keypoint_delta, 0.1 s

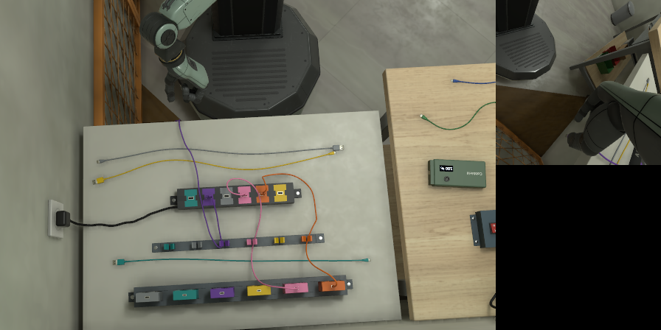R -181 1430 478, -36 81 -45, 90 44 7, 13, tips 19 33 148, 21 78 150, 8 53 89, -13 48 80. Base. Camera 2269, 0 98 20, 100 0 0

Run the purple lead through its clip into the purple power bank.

R493503499520494476520492478t500501500i500500500m500500500r500500501 B500500500
